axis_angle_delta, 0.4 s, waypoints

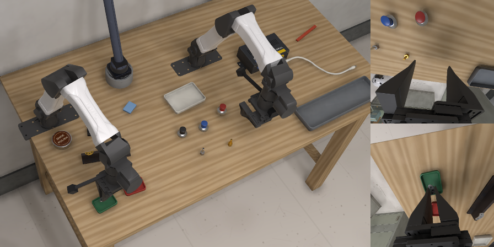R 427 -276 46, 0 1 -100, -100 -6 0, 12. L 398 295 113, -5 0 -100, 2 100 0, 75. Camera 1123 -580 1583, -44 36 -82, 51 85 10

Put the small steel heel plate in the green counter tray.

right position: 0.3 0.1 -0.4; gripper: 1.0
